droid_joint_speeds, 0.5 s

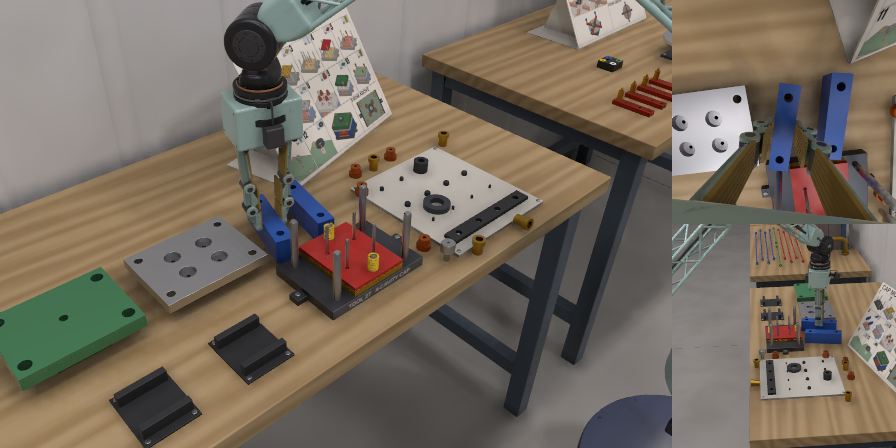R joints 53 49 78 0 53 53, 591 -735 60, 0 0 -100, -96 27 0, 35. Torso joints 56. Camera 1166 99 780, -53 -60 -60, -75 66 0

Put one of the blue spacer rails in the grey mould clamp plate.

[-0.02, -0.17, -0.11, 0.00, 0.29, -0.03, 0.85, 0.000]
